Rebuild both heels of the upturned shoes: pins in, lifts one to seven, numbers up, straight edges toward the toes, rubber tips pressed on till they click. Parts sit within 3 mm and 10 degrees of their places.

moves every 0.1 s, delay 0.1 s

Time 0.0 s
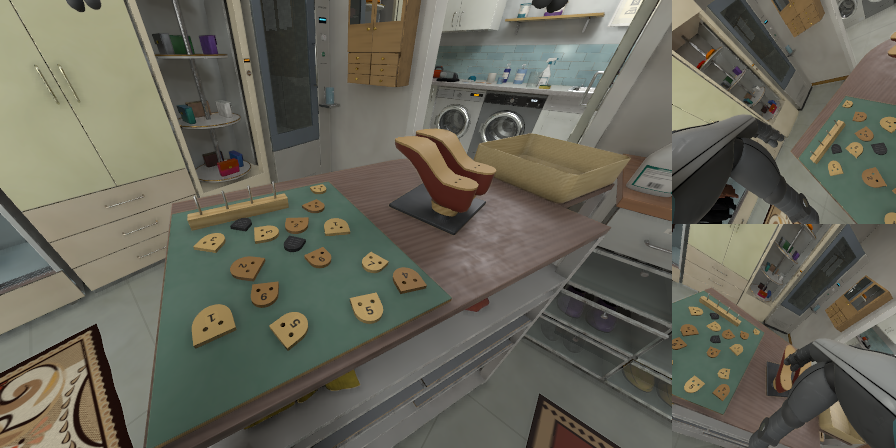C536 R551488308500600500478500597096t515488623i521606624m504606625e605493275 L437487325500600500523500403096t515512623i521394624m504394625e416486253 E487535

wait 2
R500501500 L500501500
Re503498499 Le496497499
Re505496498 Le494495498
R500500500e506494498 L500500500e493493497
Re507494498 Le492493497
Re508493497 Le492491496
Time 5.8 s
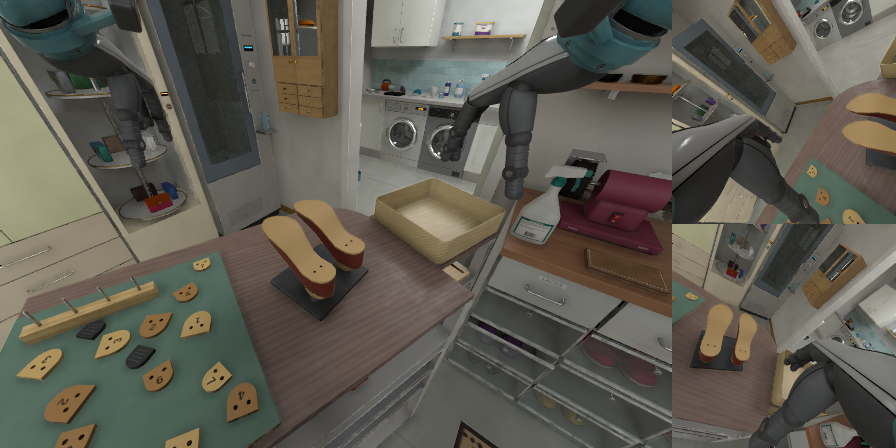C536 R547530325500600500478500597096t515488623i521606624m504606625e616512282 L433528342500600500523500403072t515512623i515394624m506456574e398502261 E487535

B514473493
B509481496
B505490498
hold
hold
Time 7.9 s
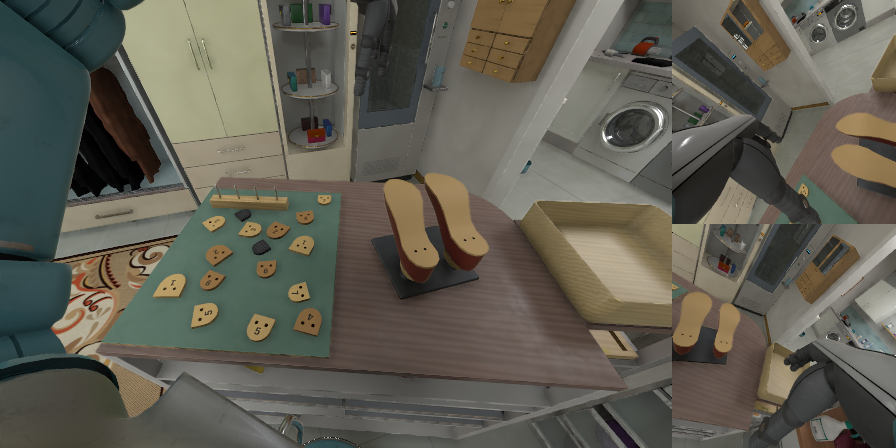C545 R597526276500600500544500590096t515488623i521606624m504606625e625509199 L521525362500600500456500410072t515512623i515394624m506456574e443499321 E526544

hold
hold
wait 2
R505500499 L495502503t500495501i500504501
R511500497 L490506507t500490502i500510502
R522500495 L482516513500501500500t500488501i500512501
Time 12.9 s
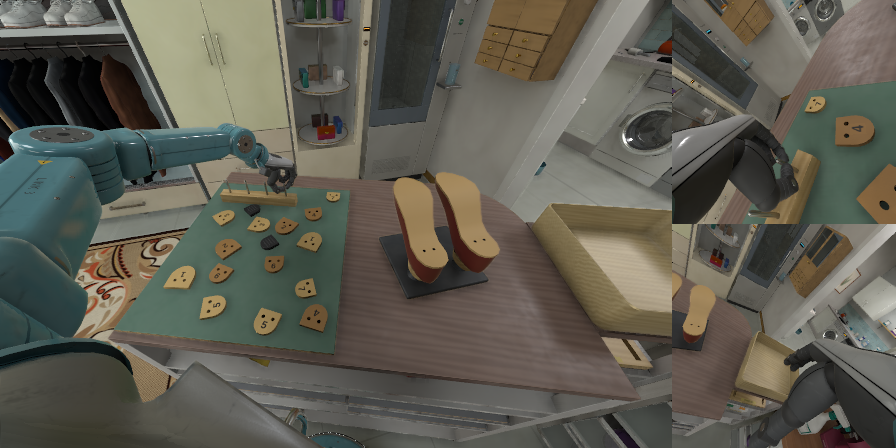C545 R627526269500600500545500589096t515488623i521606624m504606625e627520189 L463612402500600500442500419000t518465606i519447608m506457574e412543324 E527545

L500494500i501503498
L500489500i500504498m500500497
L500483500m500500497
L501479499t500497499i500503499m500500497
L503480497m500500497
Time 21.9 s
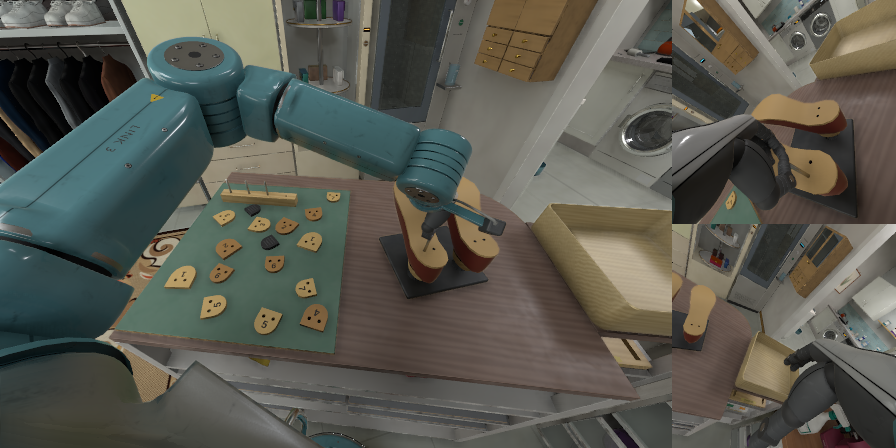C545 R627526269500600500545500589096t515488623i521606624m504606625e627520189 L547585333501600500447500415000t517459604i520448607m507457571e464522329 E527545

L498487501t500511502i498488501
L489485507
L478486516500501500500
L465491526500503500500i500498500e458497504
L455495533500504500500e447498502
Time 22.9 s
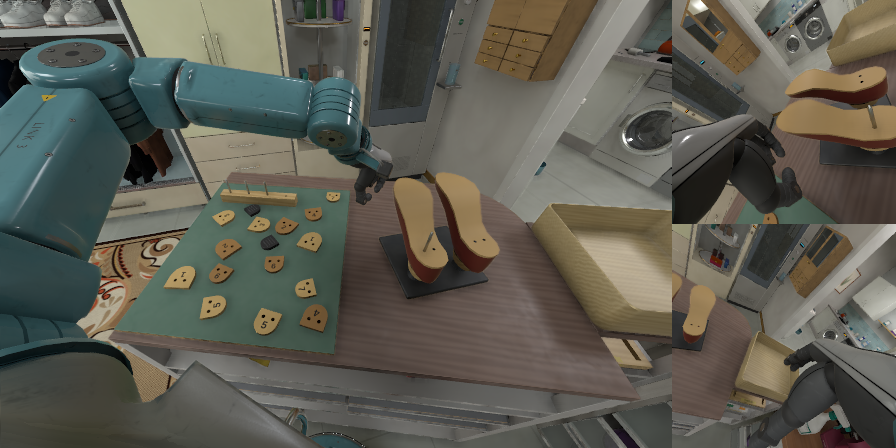C545 R627526269500600500545500589096t515488623i521606624m504606625e627520188 L515579356500600500438500422010t517471606i518435608m507457574e424525328 E527545

L448507537500505500500e460510486
L448508537500505500500e467510487
L449510537500505501500e473512487
L449509538500506500500e477511488
L449511537500506500500e484510491
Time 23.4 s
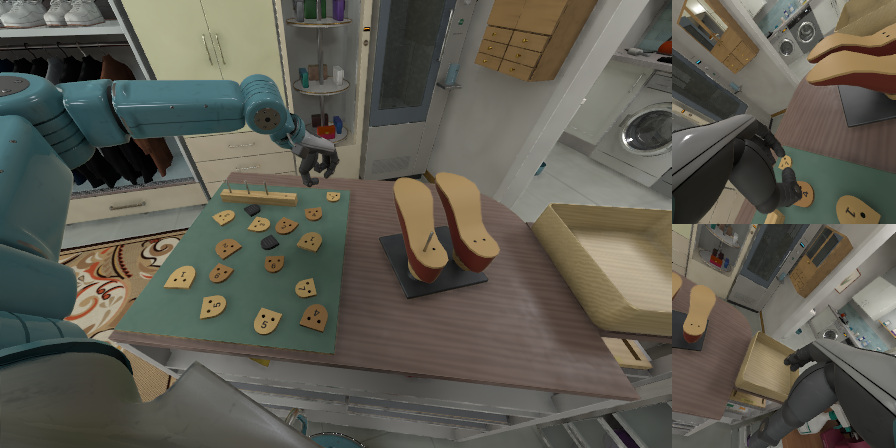C545 R627526269500600500545500589096t515488623i521606624m504606625e627520188 L487584376500600500431500427010t517471606i518435608m507457574e407530320 E527545

L449514536501505501500
L450514536501505501500
L450517536500506501500
L453520534500506500500
L460522529501504500500
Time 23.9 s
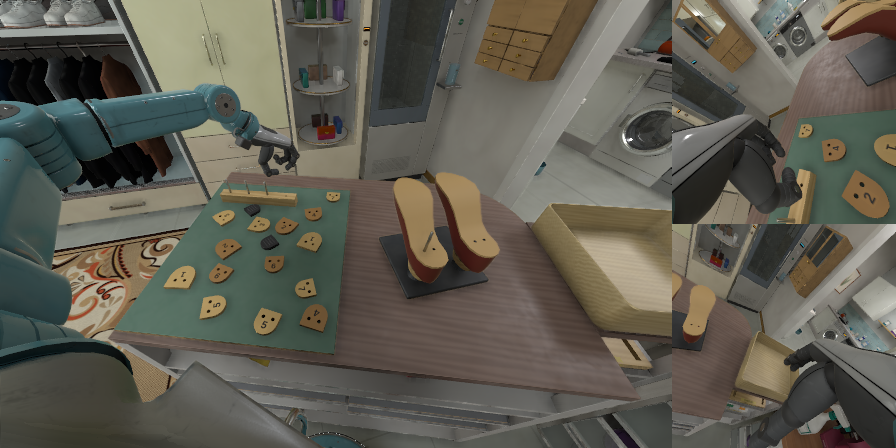C545 R627526269500600500545500589096t515488623i521606624m504606625e627520189 L461591395500600499424500435010t517471606i518435608m507457574e406537320 E527545

L467521523501503501500
L478517516
L488512509
L495506504
hold
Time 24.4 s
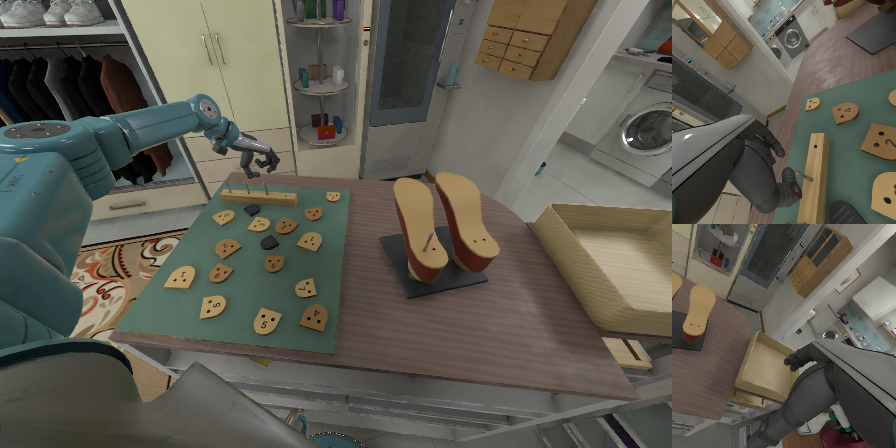C545 R627526269500600500545500589096t515488623i521606624m504606625e627520188 L448600404500600500422500437010t517471606i518435608m507457574e410542323 E527545

hold
hold
hold
L500506501
L500512500
L501519500e503504500
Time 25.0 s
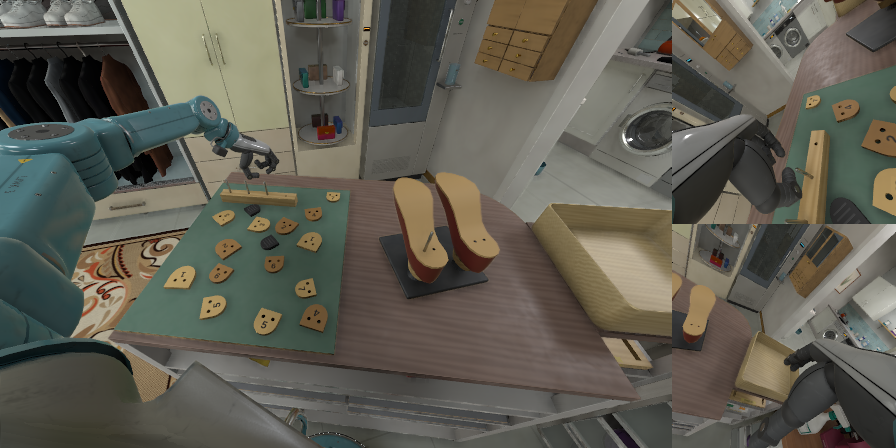C545 R627526269500600500545500589096t515488623i521606624m504606625e627520189 L448603404500600500422500437010t517471606i518435608m507457574e411543323 E527545

L500523500
L500520501
L500515500
L500508500
R500500500
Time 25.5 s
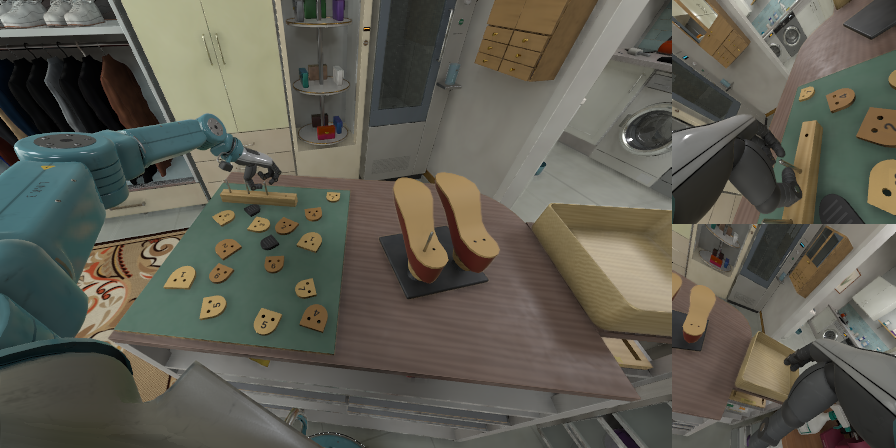C545 R627526269500600500545500589096t515488623i521606624m504606625e627520189 L448611404500600500422500437010t517471606i518435608m507457574e413546324 E527545

L500500500
hold
Lt500497500i500503500
L500500500t500495500i500505500
L500501500i500505500
Li501505500
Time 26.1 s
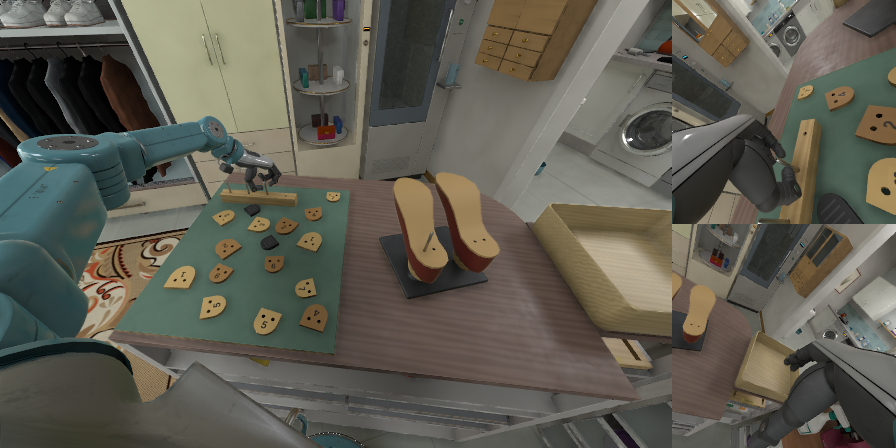C545 R627526269500600500545500589096t515488623i521606624m504606625e627520189 L448612404500600500422500437004t517467607i518439608m507457574e413546324 E527545

Li501505500
Lt500498500i501505500
Lt500498500i500505500
Lt500497500i500505499
Lt500501500i500501500
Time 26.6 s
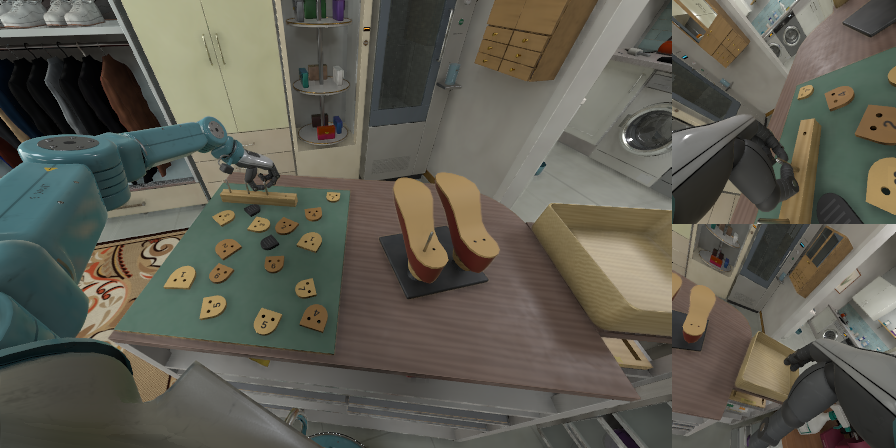C545 R627526269500600500545500589096t515488623i521606624m504606625e627520189 L448612404500600500422500437000t517464607i519446609m507457574e413546324 E527545

Lt501499498i501502498
Lt501497497i501504497m500500497
L500499500t501495497i501505497
L500494500t500497498i500503498m500500497
L500489500t500497499i500504499m500500497
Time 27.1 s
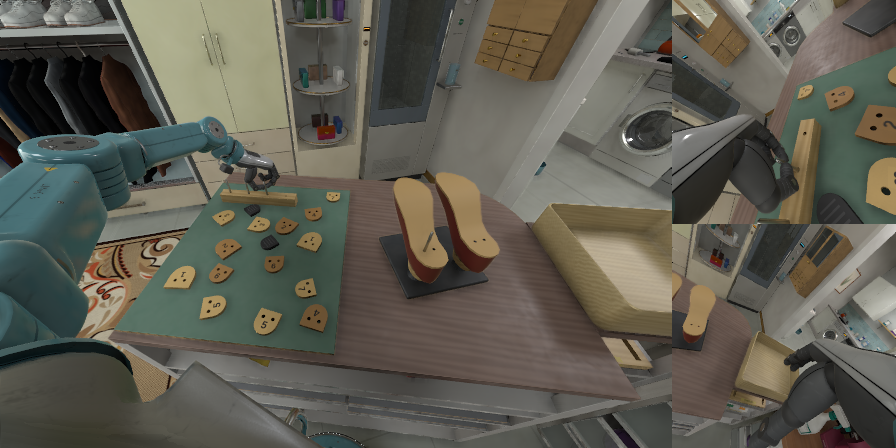C545 R627526269500600500545500589096t515488623i521606624m504606625e627520189 L448611404500600500422500437000t518464605i519447607m507456571e412546324 E527545

L500483500m500500497
L500479499i500503499m500500497
L503475498t500497499m500500497
L508472494500502500500m500500497
L520469487500506500500m500499498
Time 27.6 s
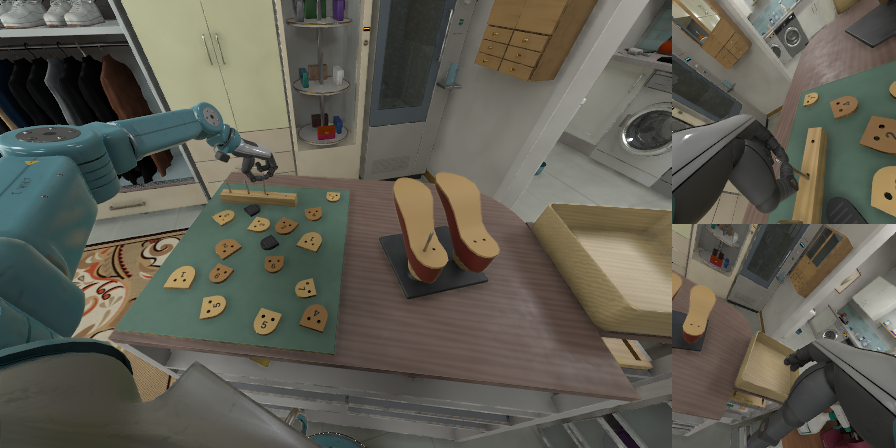C545 R627526269500600500545500589096t515488623i521606624m504606625e627520189 L449601404500600500422500438000t517464606i519447608m507456567e410541323 E527545

L532468479500511500500e494484496
L541470473500516500500e498485498
L545474470499519500500e504490502
L547477469499520499500m500500501e508493505
L549479469499521499500e513491507
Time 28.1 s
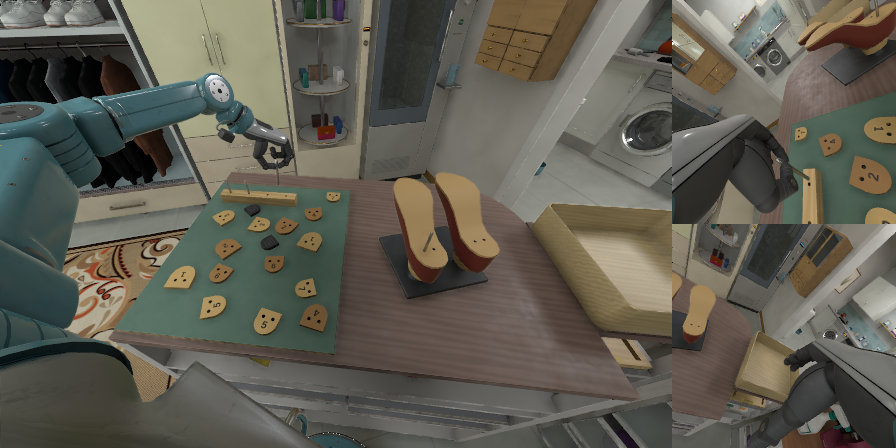C545 R627526269500600500545500589096t515488623i521606624m504606625e627520189 L470584389500600500407500463000t517464606i519447608m507455565e410534322 E527545

L549480468500521500500
L549482467500521500500
L549484467500521500500
L550485468499520500500e526492510
L550485468499520500500e530491510
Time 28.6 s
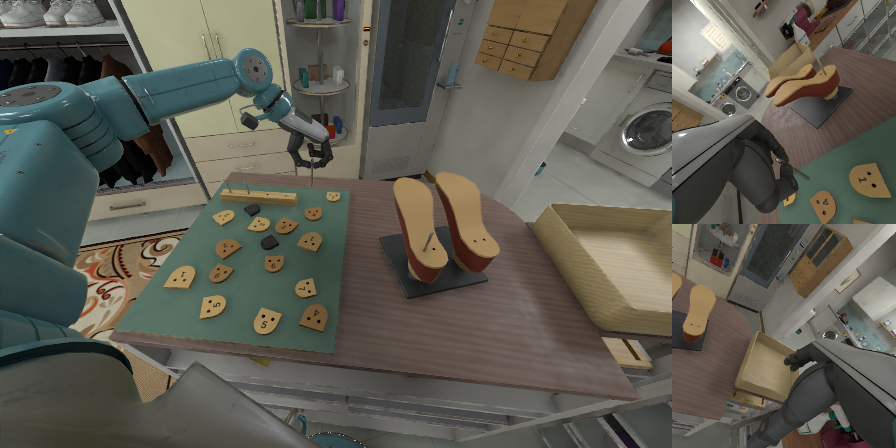C545 R627526269500600500545500589096t515488623i521606624m504606625e627520189 L494576374500600501400500497000t517464606i519447608m507456566e420530327 E527545

L550486467500521500500e534492510
L550488467500521499500e537493509
L551490467499520499500
L551491467499520500500
L551493467500520500500
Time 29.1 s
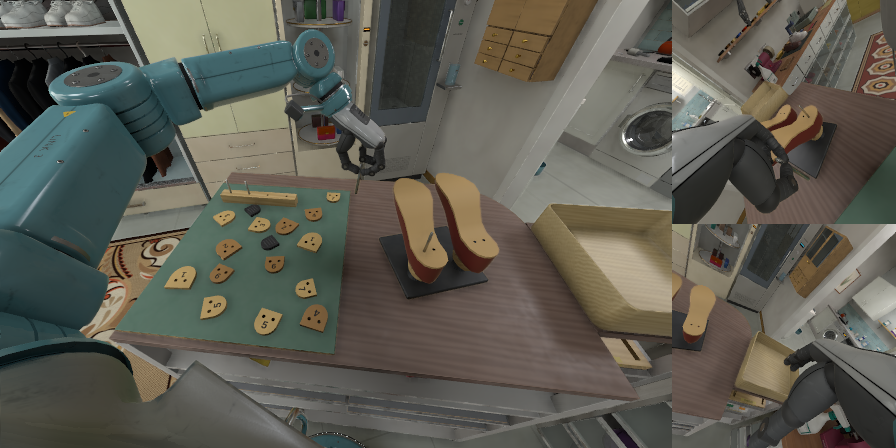C545 R627527269500600500545500589096t515488623i521606624m504606625e627520189 L523569355500600500407500537000t517464606i519447608m507456566e441528332 E527545

L551496466500521499500e550498500
L551500466500521499500
L549506468500519500500
L545513471500518500500
L534522478500513500500
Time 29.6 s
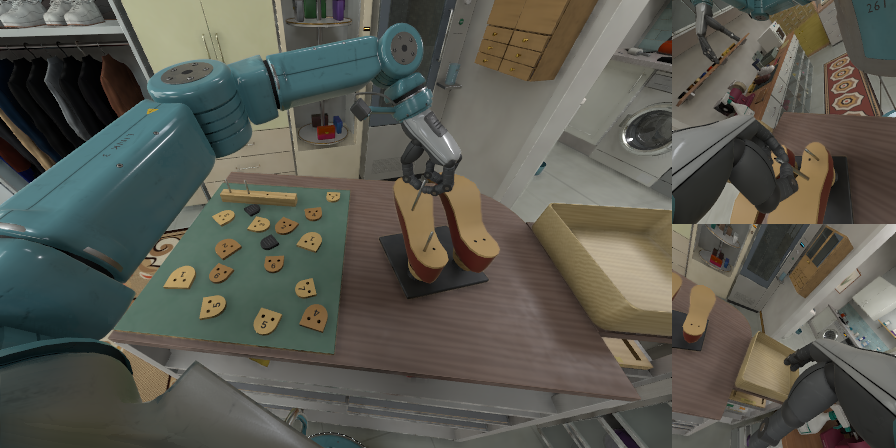C545 R627526269500600500545500589096t515488623i521606624m504606625e627520189 L549570337500600500427500568000t517464606i519447608m507456566e469529329 E527545

L523527485500508500500e526512492
L511523493500504499500
L504516497
L500508500
hold
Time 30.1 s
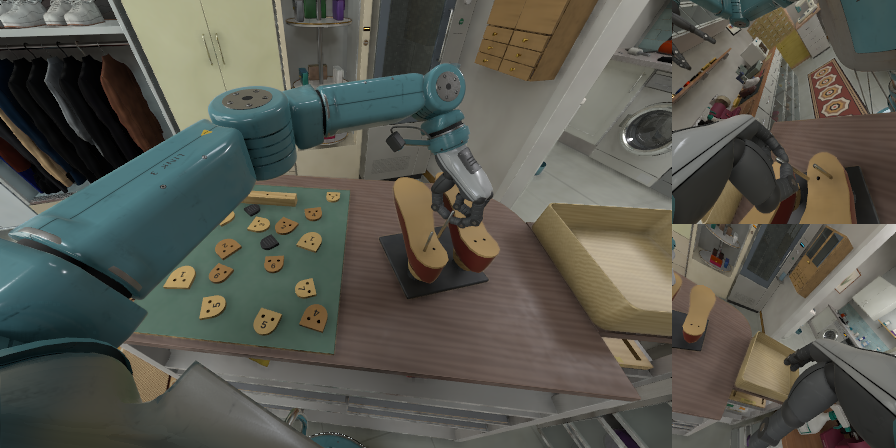C545 R627526269500600500545500589096t515488623i521606624m504606625e627520189 L556580333501600500433501574000t517464606i519447608m507456566e476534327 E527545

hold
L500500500
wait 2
L498503500498500499500
L496506499496500497500
L496509499495500496500
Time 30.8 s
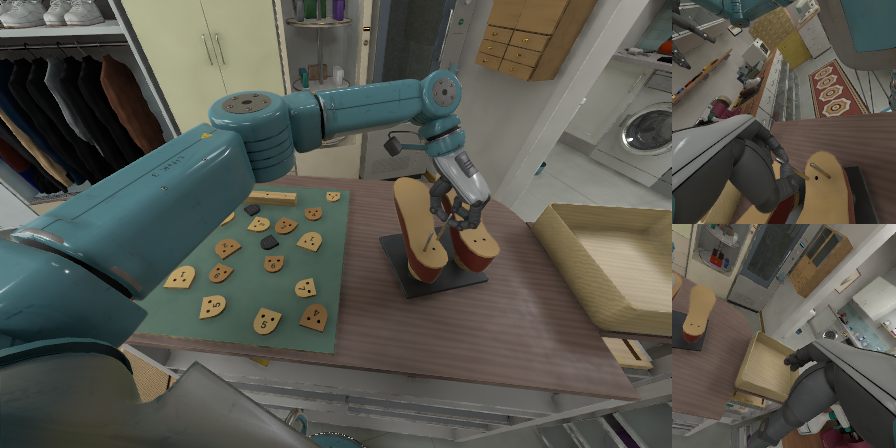C545 R627526269500600500545500589096t515488623i521606624m504606625e627520189 L555581333502600497432504573000t517464606i519447608m507456566e474536328 E527545

L497509499495500496500
L498509499
L499507500499500499500
L500506500
L500505500
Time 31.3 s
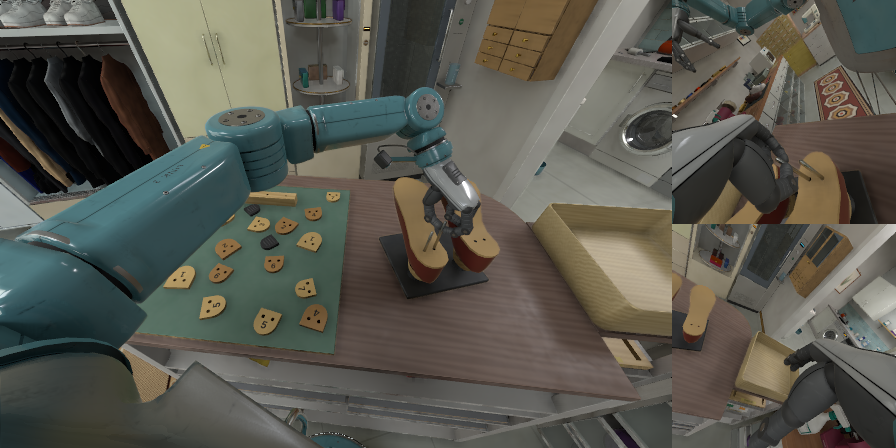C545 R627526269500600500545500589096t515488623i521606624m504606625e627520189 L554586332506599492433510573000t517464606i519447608m507456566e472540329 E527545

hold
L500501500
Lt501498500i501503498
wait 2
Lt500499499i500501499
Lt499500500i499500500
Lt500501500i500499500
Lt500502500i500498500
Lt500503500i500498500
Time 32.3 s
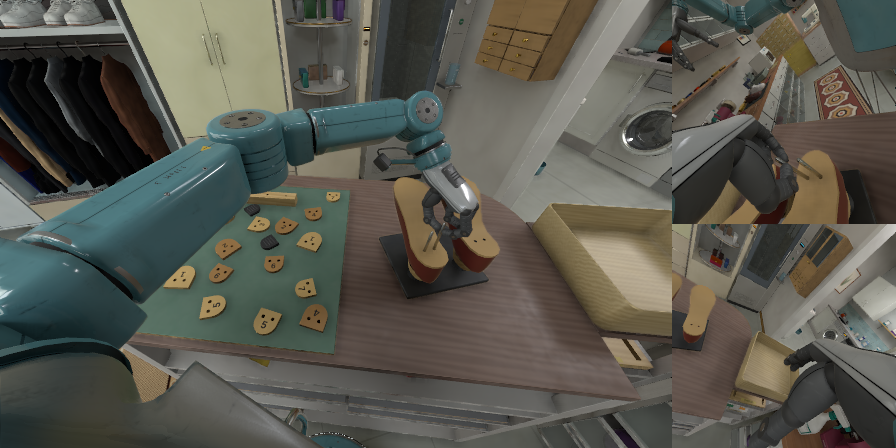C545 R627526269500600500545500589096t515488623i521606624m504606625e627520189 L554586332506600492433510573001t517466606i519446608m507455566e472540329 E527545

Lt500503501i499497500
Lt500504500i499493500m500501503
Lt500501500m500500502
Lm500500502
Lm499500505
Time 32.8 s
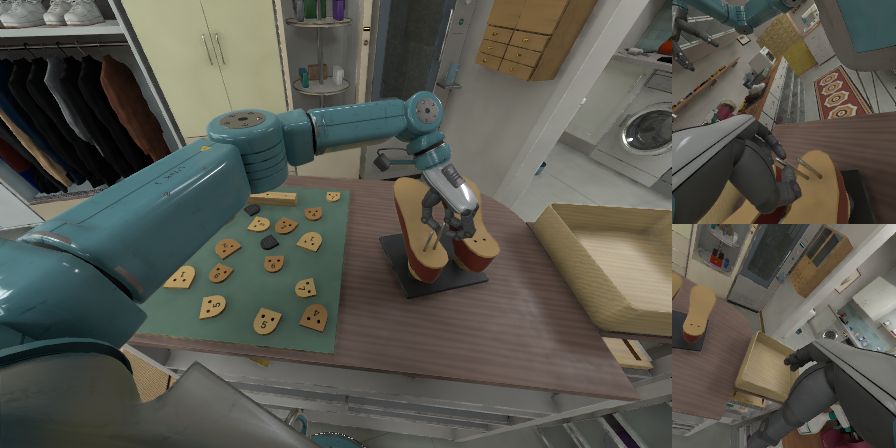C545 R627526269500600500545500589096t515488623i521606624m504606625e627520189 L554586332506600492433510573007t517469606i518439608m507456569e472540329 E527545

L500498500t500499500i500499500
L500493500m500500504
L500488500501500501500m500500502
L501485500504500503500
L501486499505500505500m500500501
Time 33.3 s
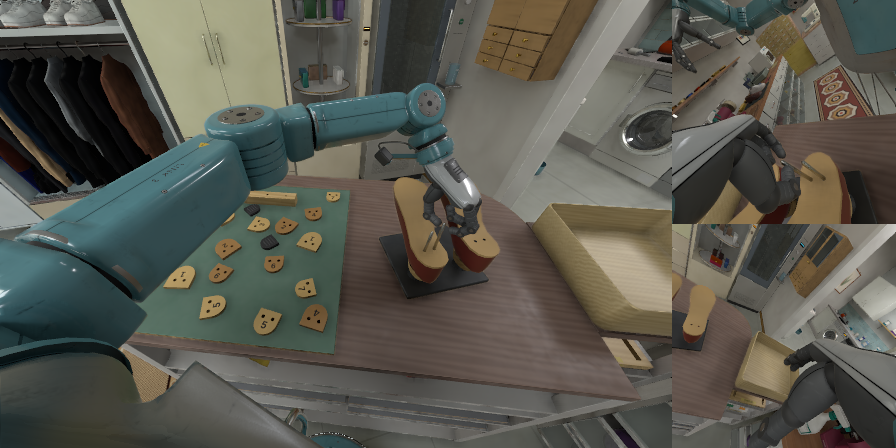C545 R627526269500600500545500589096t515488623i521606624m504606625e627520189 L554582333504600495432507573006t517468606i518438608m506456574e473537328 E527545

L501489499505500504500
L500494500504500503500
L500497501
hold
hold
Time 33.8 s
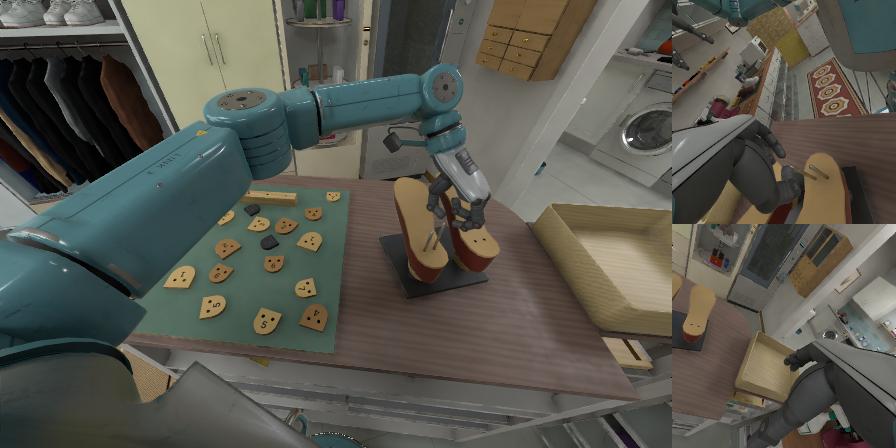C545 R627526269500600500545500589096t515488623i521606624m504606625e627520189 L554579333500600500432500574006t517468606i518438608m506456574e475534328 E527545

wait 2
Lt500495500i500505500
hold
Li500505500
Li501505500
Lt500499500i501505500
Lt500499500i501505499
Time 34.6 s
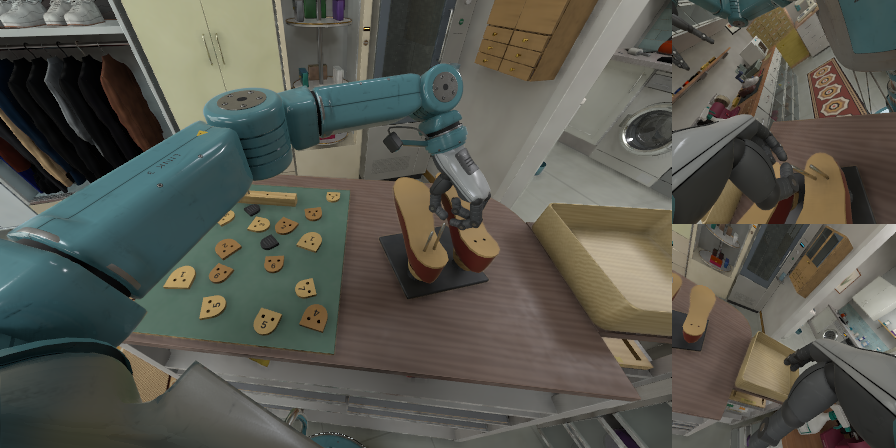C545 R627526269500600500545500589096t515488623i521606624m504606625e627520189 L554579333500600500432500574000t517463606i519445608m506456574e475534328 E527545

Lt500498500i500504499
Lt500497500
L500502500t500496500
L500506500t500496500i500501500e500499500
L500509500t501498499i501503499
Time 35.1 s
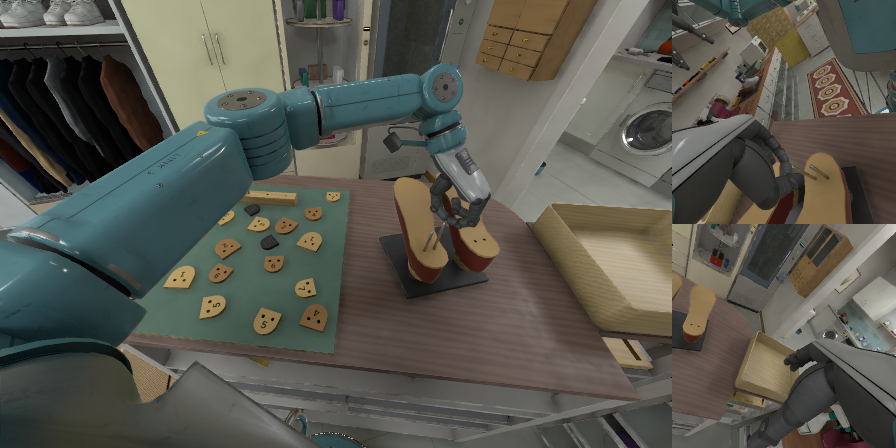C545 R627526269500600500545500589096t515488623i521606624m504606625e627520189 L554580333500600500432500574000t517460607i519448608m506456574e475534328 E527545

L500511500m500500497
L500515500t501496498i501506497
L500519501t500498499i500504498m500500497
L500521502m500500498
L499522502
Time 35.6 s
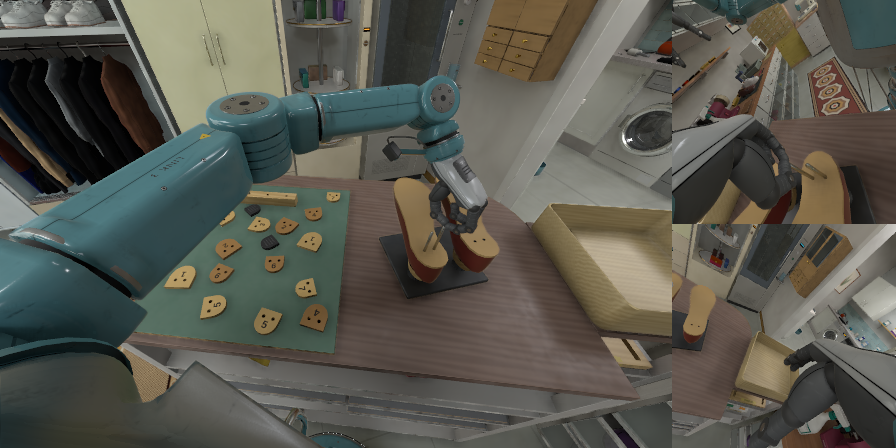C545 R627526269500600500545500589096t515488623i521606624m504606625e627520189 L555584333501600500432500574000t518459604i519448607m506456571e475536328 E527545

L499518501
L499514501m500500501
L499514501
hold
hold
L498505501t500499502i500503500
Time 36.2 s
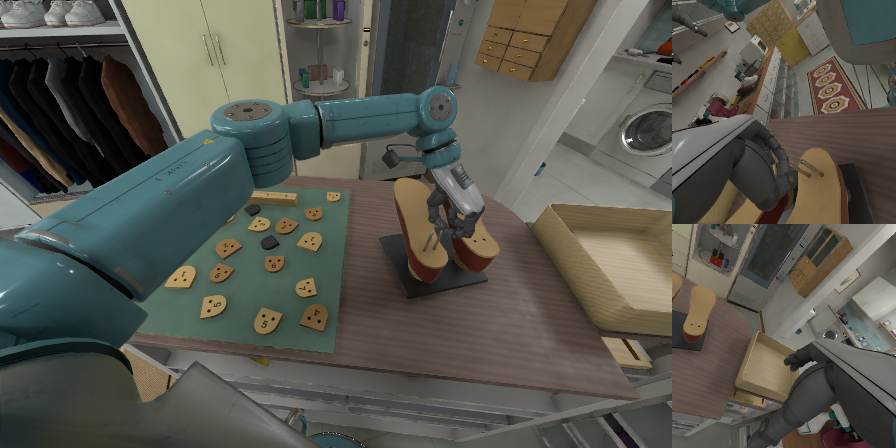C545 R627526269500600500545500589096t515488623i521606624m504606625e627520189 L555586333501600500432500574000t517460603i519448606m507456571e475537328 E527545

L498498500t500504503i499496501m500500502
L499492500t500509503i498489501
L498488501t500511503i498488500m500500502
L490486505500499500500i499491500m500500502
L481488512500497500500t500504500e481492506
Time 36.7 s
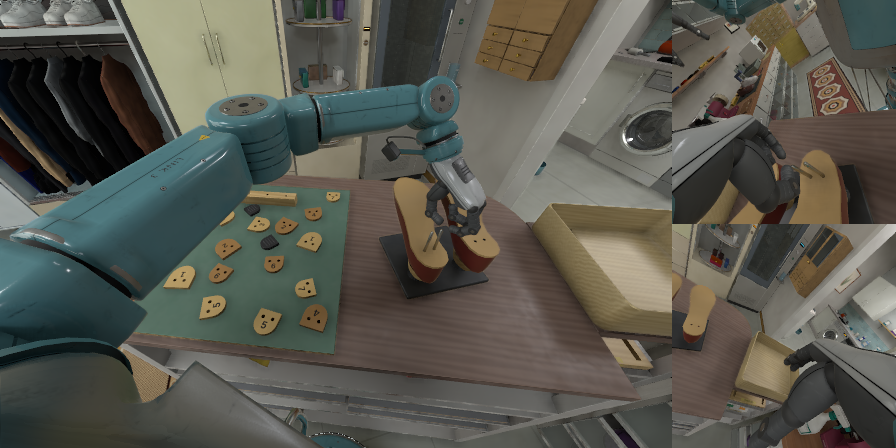C545 R627526269500600500545500589096t515488623i521606624m504606625e627520189 L551580334500600500432500573009t517470607i518436607m507456574e473535329 E527545

L468493521500491500500e465493510
L457499526499485500500e451495511
L450503529500481500500e441497508
L449506530500478500500e441500504
L449507531500477500500e442503499
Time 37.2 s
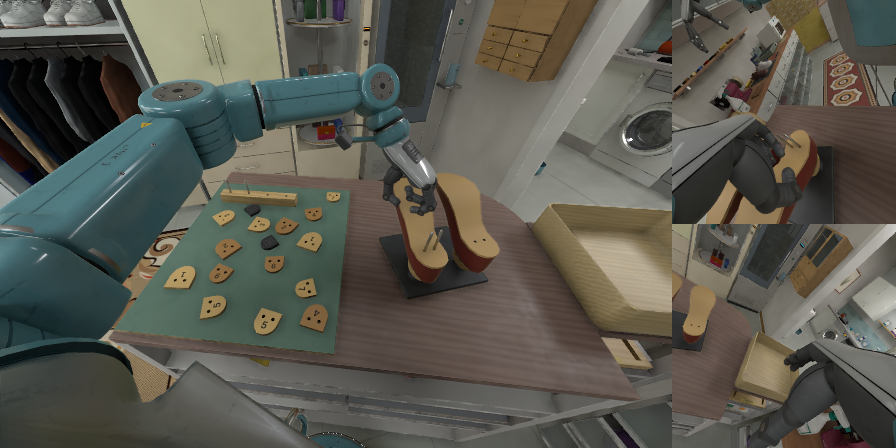C545 R627526269500600500545500589096t515488623i521606624m504606625e627520189 L531581347500600500414500552010t517471606i518435607m507456574e448533333 E527545

L449509531500476500500e446501495
L449509531500476500500
L449510530500477500500
L449511530500477500500
L449511531500476500500e462502486
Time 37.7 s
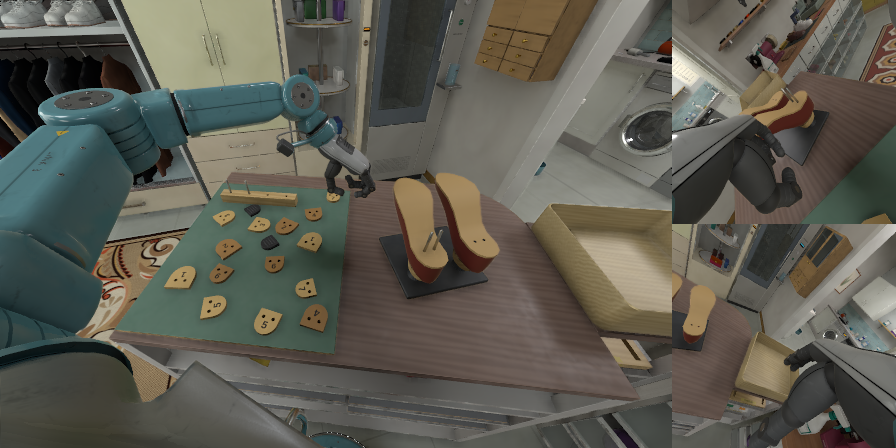C545 R627526269500600500545500589096t515488623i521606624m504606625e627520188 L501586365500600500400500506010t517471606i518435607m507456574e421535328 E527545

L449511531500476500500e467501486
L449511531500477500500e471504486
L449512531500477501500e475504486
L449512531500476501500e479502487
L449511530500476500500
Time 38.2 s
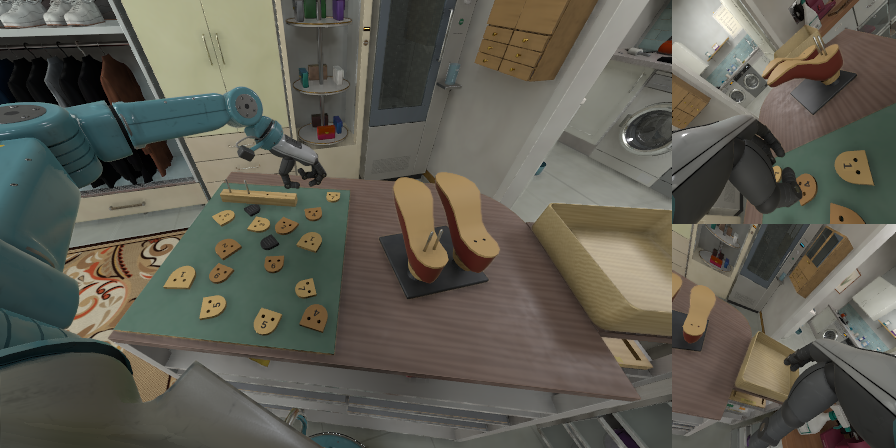C545 R627527269500600500545500589096t515488623i521606624m504606625e627520189 L474593381500600500407500463010t517471606i518435607m507456574e407537321 E527545

L449512530500476500500
L449512531500477500500
L450511531500477501500
L450511530501477501500
L451510529501478500500
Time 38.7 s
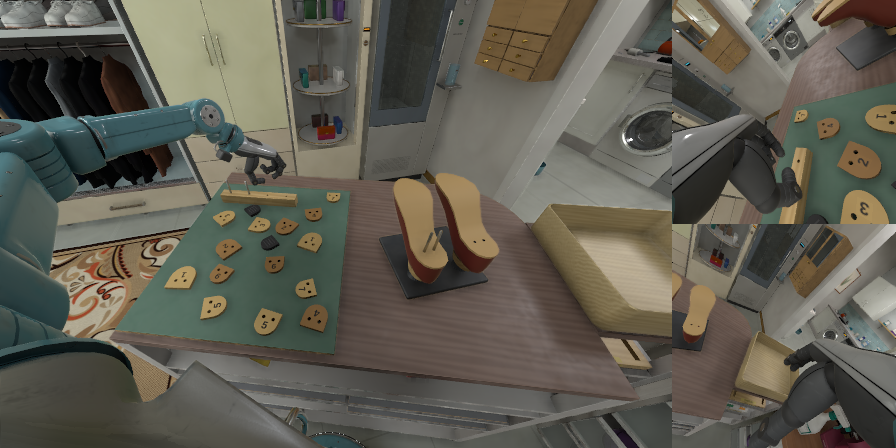C545 R627527269500600500545500589096t515488623i521606624m504606625e627520188 L447599397500600500431500428010t517471606i518435607m507456574e401539317 E527545

L457507526501484500500e502501502
L466505521500490501500
L477502515
L486501509500498500500
L494501504
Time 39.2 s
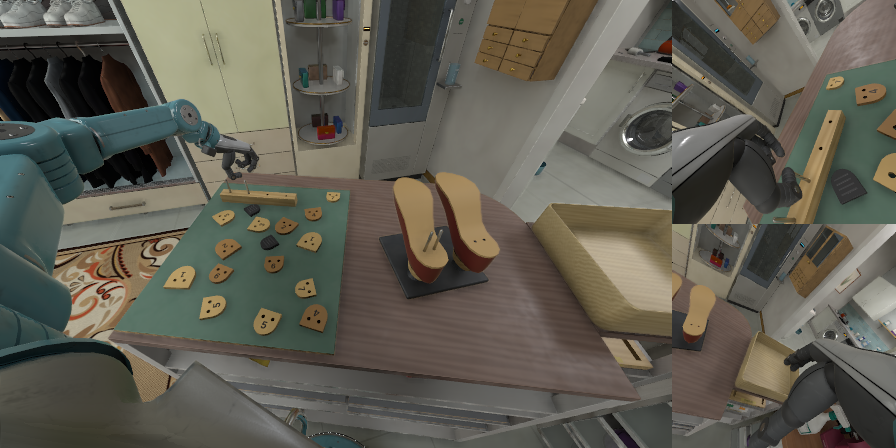C545 R627526269500600500545500589096t515488623i521606624m504606625e627520189 L433600405500600500441500419010t517471606i518435607m507456574e403540319 E527545

hold
L500500500
hold
hold
L500506500
L500512500
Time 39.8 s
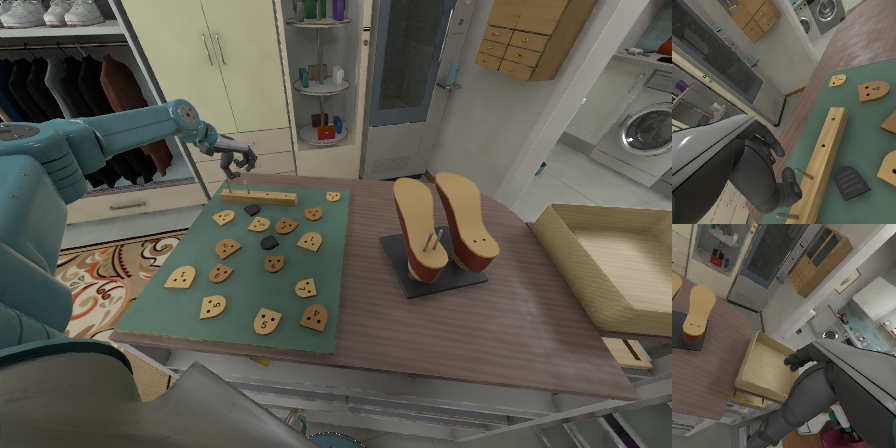C545 R627526269500600500545500589096t515488623i521606624m504606625e627520189 L433601406500600500441500419010t517471606i518435607m507456574e404541319 E527545

L500519500
L500522500
L499520500
L499515500
L500508500
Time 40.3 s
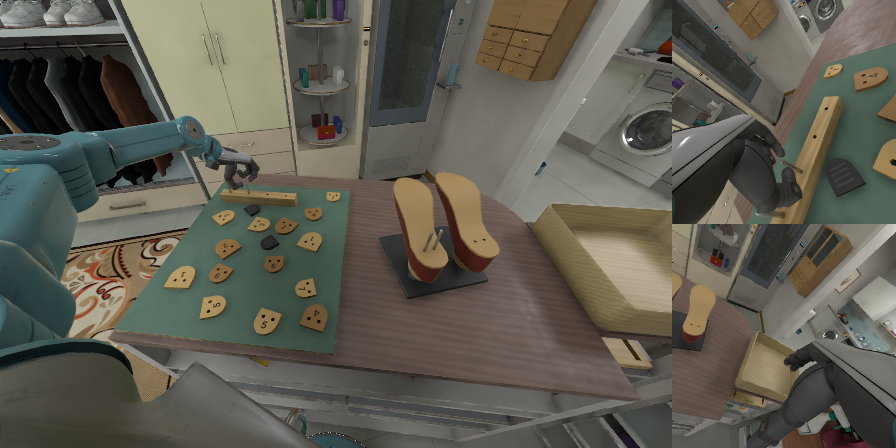C545 R627526269500600500545500589096t515488623i521606624m504606625e627520189 L433611405500600500441500419010t517471606i518435607m507456574e405545320 E527545

hold
hold
L500501500t500498500i500502500
Lt500495500i500505500
hold
Li500505500
